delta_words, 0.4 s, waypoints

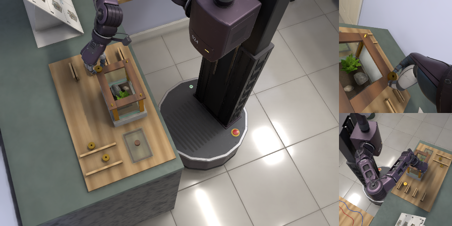R -217 1027 632, 0 100 0, -70 0 -71, 12, tips 11 21 104, 13 53 106, 5 38 58, -8 35 52, -18 34 47. Base. Camera 2066, 2 91 42, 100 -2 0

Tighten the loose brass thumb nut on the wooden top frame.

R right 1 up 1 open 6t501497500i500506500m500500501r500500501l500500500 B500500500
